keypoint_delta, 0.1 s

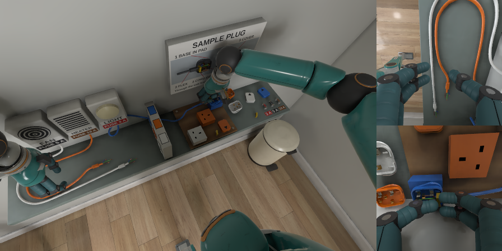R 116 580 440, -6 98 17, -91 2 -42, 0, tips 0 -10 129, 12 8 130, -12 7 131. L -346 545 119, 0 100 0, -40 0 92, 30, tips 0 24 146, 12 -23 147, -12 -23 147. Base. Camera 633, 4 88 48, 100 -5 0

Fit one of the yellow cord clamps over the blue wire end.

R501501500496500499504500503t500502499i500498499m500497499 L500500500498500504502500496t500500500i500500500m500499500
